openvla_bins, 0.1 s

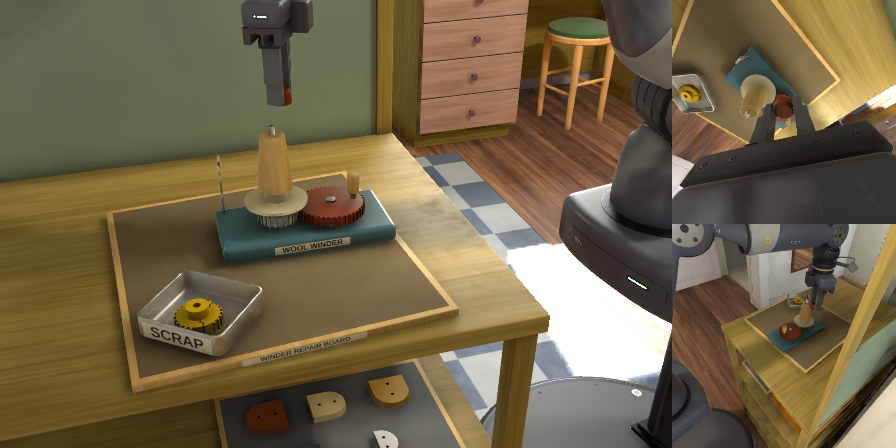R -72 -168 921, 3 86 50, 19 -50 85, 27. Base. Camera 499, -2 -87 -50

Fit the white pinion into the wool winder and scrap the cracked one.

126 132 114 129 121 125 0 128 128 128
